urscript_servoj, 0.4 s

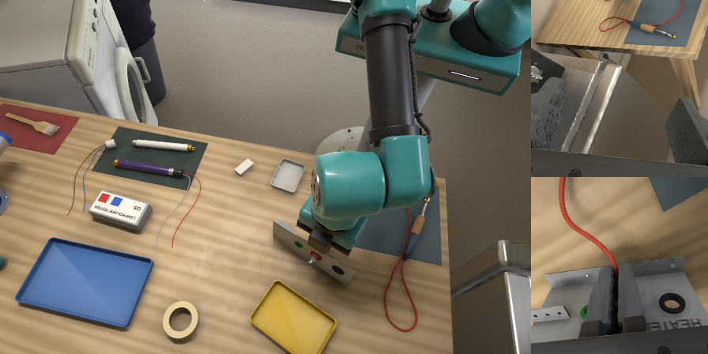R joints -16 66 63 -22 59 38, 783 -63 51, 0 0 -100, 17 99 0, 4. L joints 25 14 126 88 39 -9, 483 303 206, 71 -55 -45, -69 -38 -62, 94. Camera 1039 -56 628, -49 -23 -84, -41 91 -1
servoj([-0.2750, 1.1451, 1.0970, -0.3913, 1.0347, 0.6691]) # right
rq_move(244) # right
servoj([0.4369, 0.2360, 2.2031, 1.5341, 0.6817, -0.1559]) # left
rq_move(0) # left

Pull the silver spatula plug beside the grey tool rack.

servoj([-0.2685, 1.1704, 1.0417, -0.3857, 1.0618, 0.6500]) # right
rq_move(206) # right
